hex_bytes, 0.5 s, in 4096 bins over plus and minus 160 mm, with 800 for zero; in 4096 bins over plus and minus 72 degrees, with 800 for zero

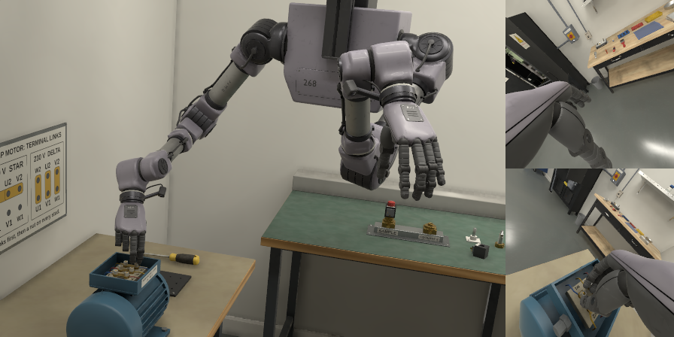R -253 659 1516, -1 100 0, 19 1 -98, 13, tips 15 33 124, 22 61 125, 5 61 126, -11 40 66, -27 38 60. L 270 284 1053, 0 100 0, -24 0 97, 96, tips 15 12 123, 26 -105 124, 5 -106 125, -16 -106 122, -40 -102 103. Base. Camera 883, 2 26 97, 100 -7 0

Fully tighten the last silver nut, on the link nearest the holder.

80480985A7FC7F74FCDD1800800800800800800800800800800800800800800800800800800800800800000800800800800800800800800800800800800800800800800800800
